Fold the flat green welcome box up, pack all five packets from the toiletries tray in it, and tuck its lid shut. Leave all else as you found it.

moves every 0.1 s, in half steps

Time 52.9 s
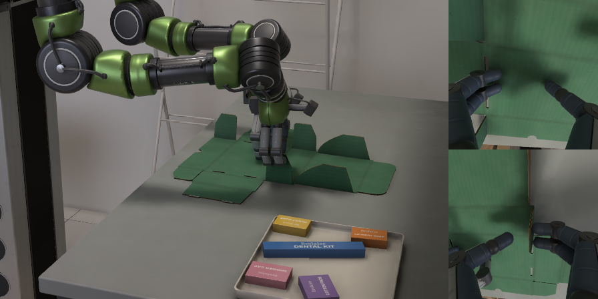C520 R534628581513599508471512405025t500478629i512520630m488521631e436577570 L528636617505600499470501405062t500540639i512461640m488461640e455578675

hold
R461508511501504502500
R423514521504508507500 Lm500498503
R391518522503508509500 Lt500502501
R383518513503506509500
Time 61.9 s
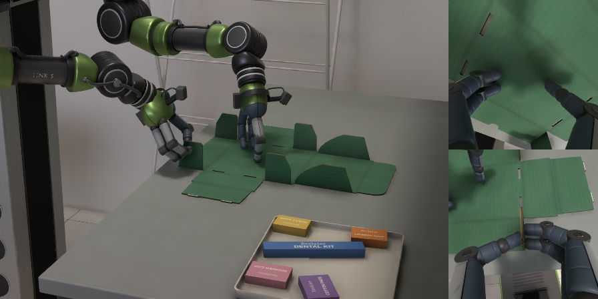C520 R489631594558579481466503406000t500493628i512508630m488507630e378564547 L522636613503600500519500402063t500540639i512461640m488460639e447578679

R514488496512500531500
R520486497515500540500
R522484496517498543500 Lm500505504
R525486495518498543500
R525486493518498543500
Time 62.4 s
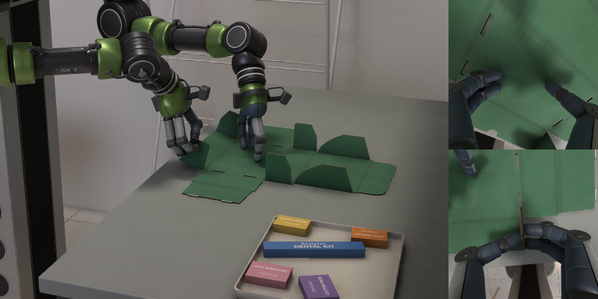C520 R491629594532595491465503406000t500493628i512508630m488507630e382569562 L522636613503600501519500402063t500540639i512461640m488461640e447578679

R528488492518500543500
R528490492518500543500
R528492492518500543500 Lm500504503
R529494492518500545500
R530496490518500545500 Li500501500
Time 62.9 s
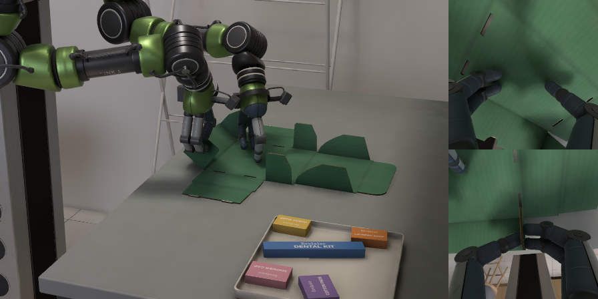C520 R495628592499600505464504407000t500493628i512507630m488507630e401576571 L522636613503600501519500402062t500540639i512461640m488461640e447578679

R530498490518500545500 Li500500499
R530500490517500543500 Lt500498501
R530502490517500543500
R538510486515500540500 Li500499500
R544518484514500536500
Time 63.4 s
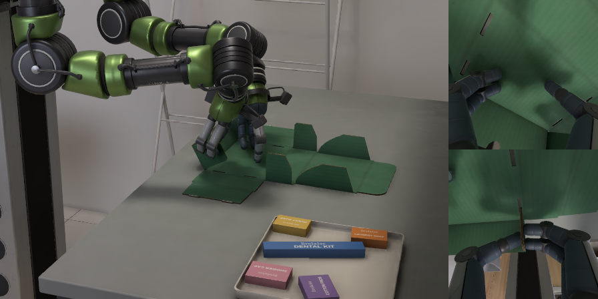C520 R500628590467593516463503407000t500493628i512508630m488507630e424578572 L522636613503600500519499402062t500540639i512461640m488460640e447578679

R547526483514500531500 Lt500499500
R539528487509500526500t500513491i500488492
R511508497501502504500
R483486507493502481500
R466476515486502462500 Lm500505503
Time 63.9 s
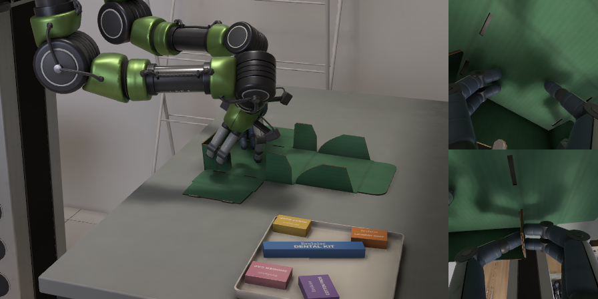C520 R503630589459589519462503407000t500493628i512508630m488507630e434577570 L522636613503600500519500402062t500540639i512461640m488460640e447578679

R464480516483500457500
R466486515483500457500
R471490512485500460500
R481494509492500472500m500487491
R491496503496500486500
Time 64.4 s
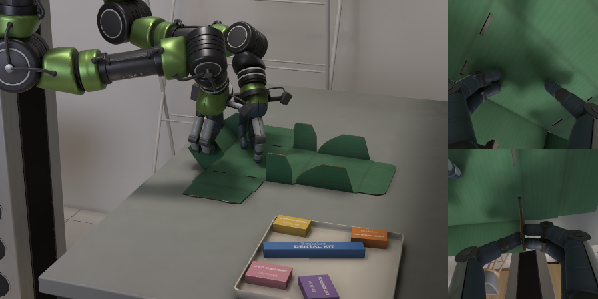C520 R497627591488599508463503407000t500493628i512507630m488507631e411578572 L522636613503600500519500402062t500540639i512461640m488460639e447578679

hold
R499498502
hold
Rt500510493i500491495m500490493
Rt500504498i500497499m500496498 Lm500506503
Rt500499500i500501500m500501500
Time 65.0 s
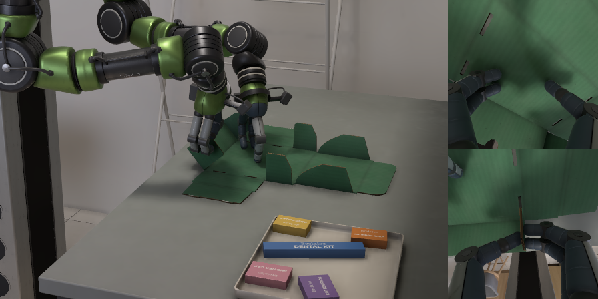C520 R497627591490599507463503407000t500492629i512508630m488507631e410577572 L522636613503600500519500402062t500540639i512461640m488460639e447578679

Rt500498500i500502500m500502500
Rt500497499i500503500m500503499
Rt500496499i500504500m500504499 Lm500506504
Rt500488500i500512500m500513499 Lt500499500
Rt500485501i500514501m500515500
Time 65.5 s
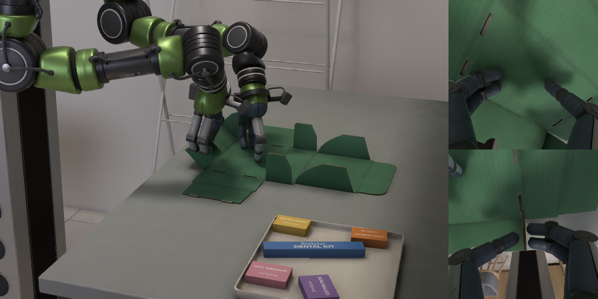C520 R497627592490599508464504407016t500483629i512516630m488516631e410577572 L522636613503600500519500402063t500540639i512461640m488461640e447578679

hold
Rm500506500
Ri500503500
hold
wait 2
R502494499
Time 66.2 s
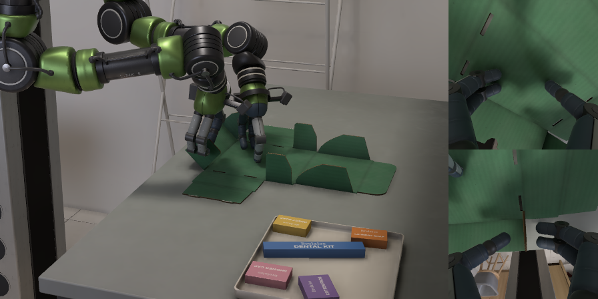C520 R497627592490599508463504407034t500474629i512525631m488525631e410577572 L522636613503600500519500402063t500540639i512461640m488461640e447578679

R505470497
R508444494501500498500 L494524505
R502438486498498491500 L492510519494496500500
R495448475495498482500 L492496533491494502500
R485472466493500473500 L493506531489494501500
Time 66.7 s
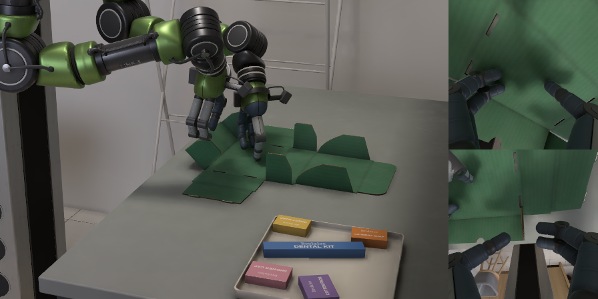C520 R498617589495600507464505407034t500474629i512525631m488525631e409577572 L522635615501600499521499402058t500540639i512461640m488468641e445578680

R477488458491500466500 L494518521m500496502
R478504449493500469500 L495522511t500501500m500492502
R487514438495500475500 Lm500489502
R508528423503500490500 Lm500485503
R527542410509500505500 Lm500482503
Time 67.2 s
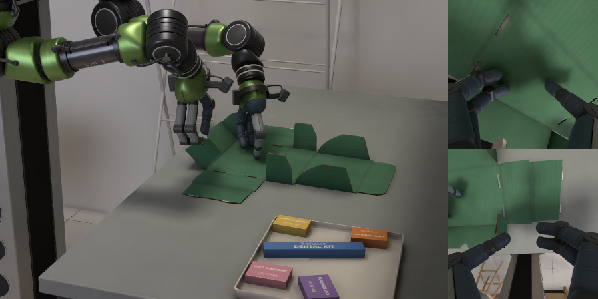C520 R495618577515599504466509407034t500474629i512525631m488525631e398575577 L522636617502600496523496403055t500540639i512462639m488473639e443578681

R539554405511500512500 Li500498502m500480503
R537562411512500516500 L496518505m500478503
R526570435508500515500 L496518505498500499500m500477503
R516574461 Li500498503m500477502
R508566488500500506500 Lm500477502
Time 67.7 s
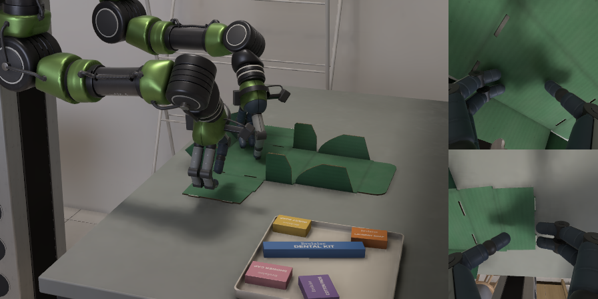C520 R501631560506599512465513407034t500474629i512525631m488525631e415578575 L522636617502600497523496403060t500540639i512461639m488467639e443578681

R505552504 Li500499503m500478502
R506528516
R508512521
R505504518 Lm500486502
Lm500487502
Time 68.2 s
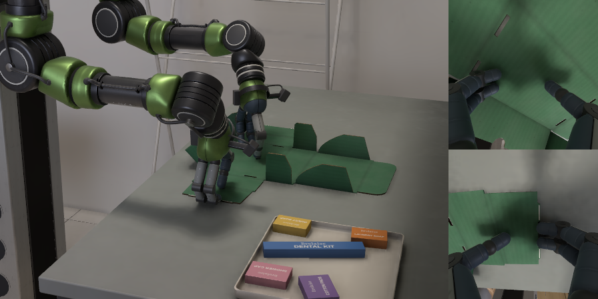C520 R503638561504599511464512407035t500474629i512526630m488526630e416578574 L522635617502600497524497403064t500540639i512461640m488457639e443578681

R502504509i500499501 Lm500488503
Ri500498501 Lm500489503
Rm500498501 Lm500490503
Ri500497501m500497501 Lm500491503
R500502506
R500498506m500496500 Lm500492503
R500494506i500496500m500496500 Lm500493503
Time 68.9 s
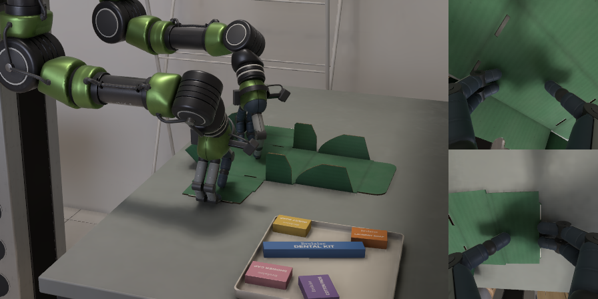C520 R503638561504599511464512407036t500474629i512527631m488527631e416578574 L522635617502600497524497403064t500540639i512461640m488457640e443578681

R502490507i500495500m500495500
R502484509 Lm500494503
R503478509 Li500498501m500495503
R503474511i500494498m500494498
R504470516i500493497m500493497 Lm500496503
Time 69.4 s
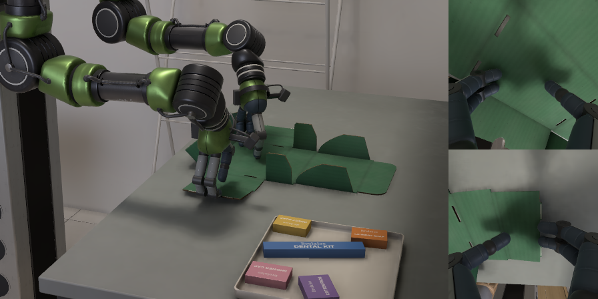C520 R503635562504599511464512407037t500474629i512528633m488528633e416578574 L522635617502600498524497403064t500540639i512461640m488457640e443578681

R506468521 Li500497501m500497503
R508470523m500492496
R509474526i500492497 Lm500498503
R506482523502500499500i500492497 Lm500499503
R497508497506500495500m500493497 Lm500500503
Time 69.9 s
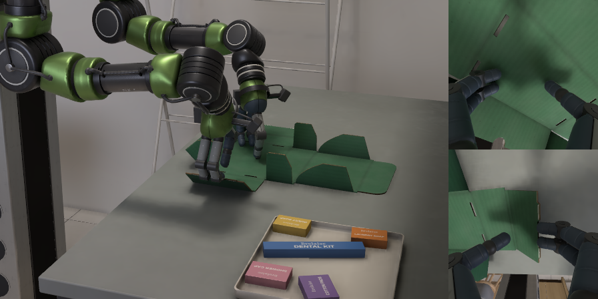C520 R504628565504599511464512407034t500474629i512525630m488525630e416578574 L522635617502600498523497403064t500540639i512461640m488457640e444578681

R486536471508500494500 Lm500501503
R485558466m500495499 Lm500502503
R491560483
R499542502i500501500m500502501 Lm500502503
R504518514498500499500i500504501m500504502 Lm500503503
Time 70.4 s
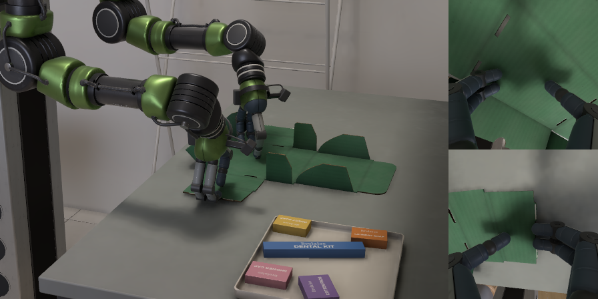C520 R503637561507599515465516408029t500474629i512519629m488520628e416578574 L522635618502600498523497403063t500540639i512462640m488458640e443578681

R506498516i500506502m500505502
R506490516i500505503m500504503 Lm500504503
R504482514501500498500m500503502 Li500496501
R506474516501500496500i500502501 Lm500505503
R510456528502500494500i500500499m500500501
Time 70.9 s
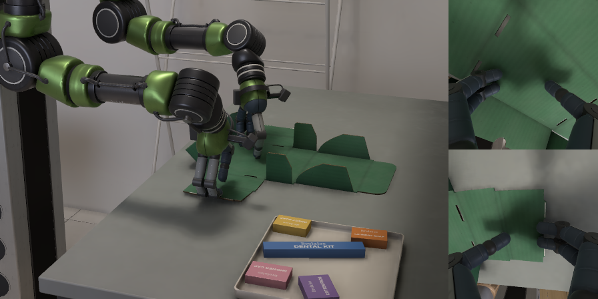C520 R504635564508599514465516408035t500474629i512526631m488526631e415578575 L522635618501600498523497403063t500540639i512462640m488458640e443578681

R517440543502500494500i500499499m500499500
R523432555502500494500 Li500495501m500506503
R525432564502500492500 Li500495500
R527440571503498490500
R528450575505498491500 Li500495500m500507502
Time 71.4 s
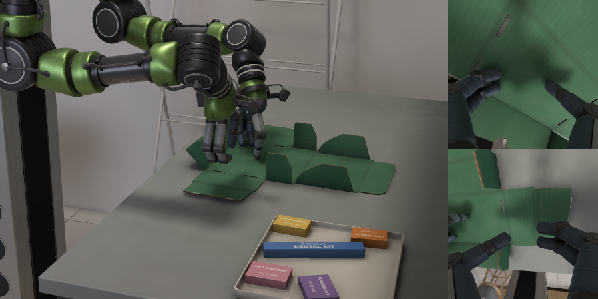C520 R508622576513598515466519408034t500474629i512525630m488525631e412578574 L522635618501600498523498403064t500540639i512460640m488459640e443578681

R532462583505500491500
R531468576505500491500
R516450530506500493500 Lm500507503
R507430475 Li500498501
R535444439498500499500 Lm500507503
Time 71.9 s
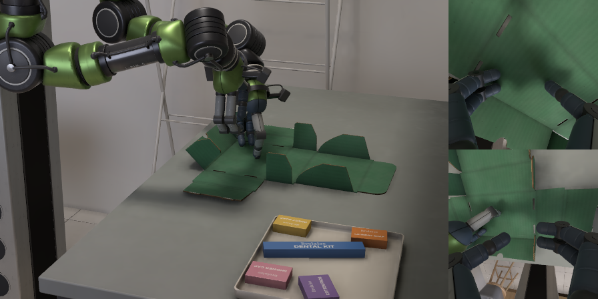C520 R513611586518597518468523408034t500474629i512525630m488525631e414578573 L522636618501600498523497403064t500540639i512460640m488460640e443578681

R574480434489500501500
R605516442482502503500 Li500498501m500507503
R617534451480502504500
R616548468479502506500 Li500499501m500508503
R611560483478502510500
